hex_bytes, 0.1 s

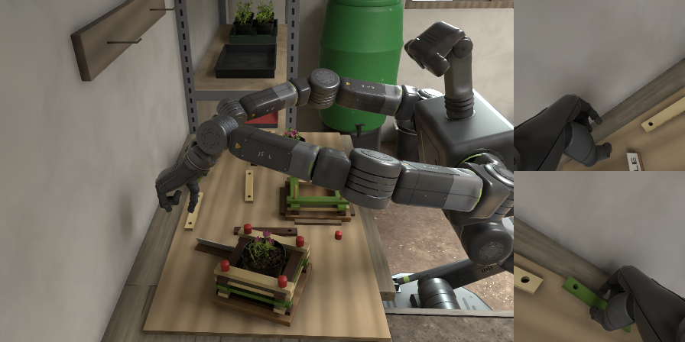R -187 682 1084, 0 100 -1, -98 0 18, 5, tips 16 34 124, 15 66 126, 6 43 70, -10 40 62, -21 40 56. L -188 574 763, 0 100 0, 100 0 -5, 21, tips 15 -22 124, 15 -72 125, 7 -43 74, -10 -40 66, -21 -39 59. Base. Camera 709, -1 53 85, 100 2 0

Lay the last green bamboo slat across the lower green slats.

7F97FC7DE800800800FFF8008008008008008008018027E88018017EA7FA7FD7F2800800800800800800C6F800800800800800800800800800800800800800800800800800800
